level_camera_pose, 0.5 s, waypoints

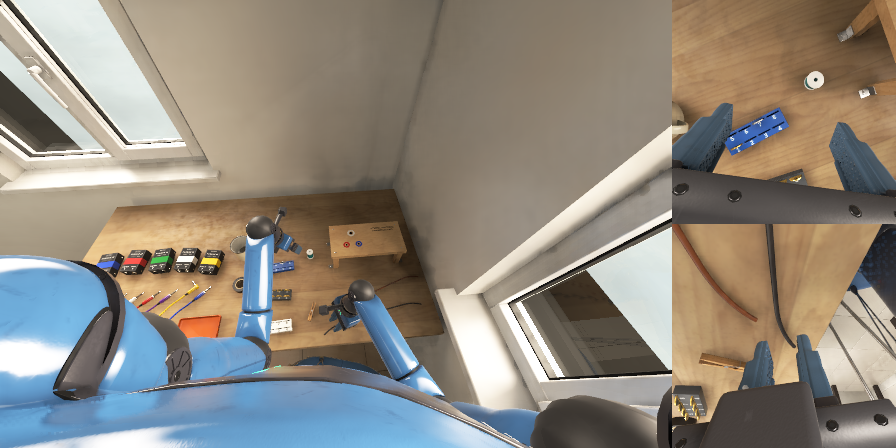R -1 842 192, -33 93 -16, 42 0 -91, 26. L -184 718 441, 12 93 34, 89 6 -45, 94. Base. Camera 1652, 0 80 60, 100 0 0
R500711298467593484542500409026 L454679360512593534589506455094 B500500500

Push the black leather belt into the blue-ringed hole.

R501715299467593486540500408020
